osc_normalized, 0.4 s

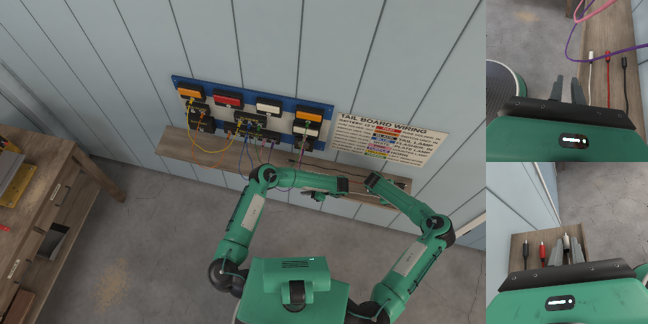R 668 -373 22, 3 -71 -71, -100 -4 0, 17. L 595 62 43, -1 71 -70, 100 3 1, 17. Base. Camera -92 14 1713, 41 20 -89, 29 -95 -8

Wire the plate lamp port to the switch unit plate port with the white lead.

[0.000, -0.001, -0.026, 0.000, 0.000, 0.000, 0.69, 0.000, 0.000, 0.000, 0.000, 0.000, 0.000, 0.69, 0.000, 0.000, 0.000]
